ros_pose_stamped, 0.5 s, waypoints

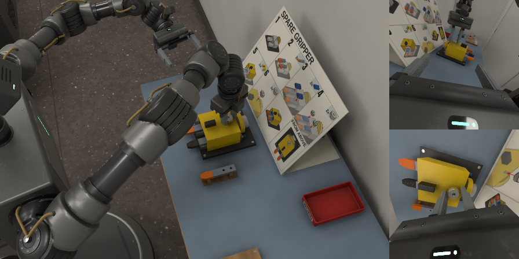R 636 -38 93, 0 0 -100, 95 32 0, 32. L 612 224 122, 10 -99 -12, -99 -10 5, 110. Base. Camera 263 -701 1190, 20 51 -84, 90 -43 -5
right_pose: {position: {x: 0.6362, y: -0.0378, z: 0.0928}, orientation: {x: 0.583, y: 0.812, z: -0.001, w: 0.001}}
right_gripper: {position: 0.0316}
left_pose: {position: {x: 0.6124, y: 0.2239, z: 0.1215}, orientation: {x: 0.566, y: -0.490, z: 0.480, w: 0.457}}
left_gripper: {position: 0.1100}
base: {forward: 0.0000, left: 0.0000, turn_left: 0.000}

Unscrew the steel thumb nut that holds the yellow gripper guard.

right_pose: {position: {x: 0.6360, y: -0.0378, z: 0.0925}, orientation: {x: 0.843, y: 0.538, z: -0.001, w: 0.001}}
left_pose: {position: {x: 0.6124, y: 0.2237, z: 0.1215}, orientation: {x: 0.566, y: -0.490, z: 0.480, w: 0.457}}
base: {forward: -0.0001, left: 0.0000, turn_left: 0.000}
